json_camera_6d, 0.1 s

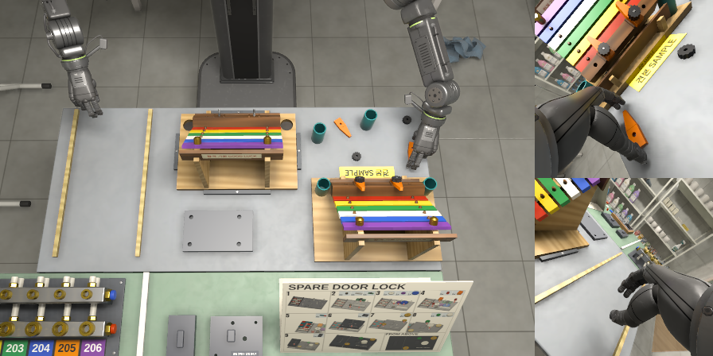R -460 -195 1230, 0 43 90, 20 89 -42, 30, tips 13 18 104, 20 61 105, 5 61 106, -8 34 56, -18 33 50. L 426 -77 1332, 0 33 94, 22 -92 33, 81, tips 13 8 104, 20 -86 105, 6 -86 106, -9 -34 56, -18 -33 49. Base. Camera 1246, 0 -34 -94
{"right": {"position": [-0.460, -0.195, 1.230], "rotation": [0.980, -0.181, 0.087, 0.201, 0.886, -0.417], "gripper": 0.030, "thumb": [0.013, 0.018, 0.104], "index": [0.020, 0.061, 0.105], "middle": [0.005, 0.061, 0.106], "ring": [-0.008, 0.034, 0.056], "little": [-0.018, 0.033, 0.050]}, "left": {"position": [0.426, -0.077, 1.332], "rotation": [-0.976, -0.207, 0.069, 0.218, -0.919, 0.327], "gripper": 0.081, "thumb": [0.013, 0.008, 0.104], "index": [0.020, -0.086, 0.105], "middle": [0.006, -0.086, 0.106], "ring": [-0.009, -0.034, 0.056], "little": [-0.018, -0.033, 0.049]}, "base": [0.000, 0.000, 0.000]}

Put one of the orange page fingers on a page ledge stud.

{"right": {"position": [-0.460, -0.195, 1.230], "rotation": [0.980, -0.182, 0.087, 0.201, 0.886, -0.417], "gripper": 0.030, "thumb": [0.013, 0.018, 0.104], "index": [0.020, 0.060, 0.105], "middle": [0.005, 0.061, 0.105], "ring": [-0.009, 0.033, 0.055], "little": [-0.018, 0.033, 0.049]}, "left": {"position": [0.425, -0.074, 1.340], "rotation": [-0.976, -0.205, 0.071, 0.217, -0.920, 0.327], "gripper": 0.081, "thumb": [0.013, 0.008, 0.104], "index": [0.020, -0.086, 0.105], "middle": [0.005, -0.086, 0.106], "ring": [-0.009, -0.034, 0.056], "little": [-0.018, -0.034, 0.049]}, "base": [0.000, 0.000, 0.000]}
